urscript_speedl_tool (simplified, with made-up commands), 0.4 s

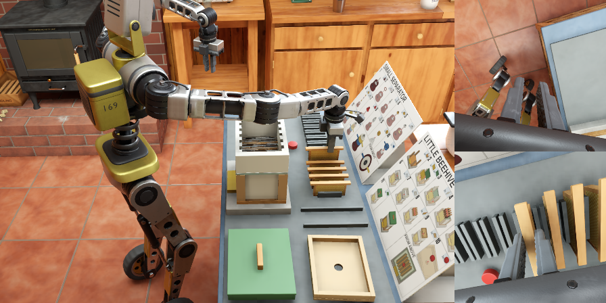R 329 962 1247, 0 100 0, -1 0 -100, 14. L -98 823 1602, 0 100 0, 87 0 -50, 18. Base. Camera 1877, -2 61 79, 100 4 0

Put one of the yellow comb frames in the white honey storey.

right: speedl(in_tool([-0.006, 0.003, -0.231, 0.00, 0.00, 0.00]), a=5)
right: rq_move(228)
left: speedl(in_tool([0.000, 0.000, 0.000, 0.00, 0.00, 0.00]), a=5)
left: rq_move(213)
set_base([0.000, 0.000, 0.000])
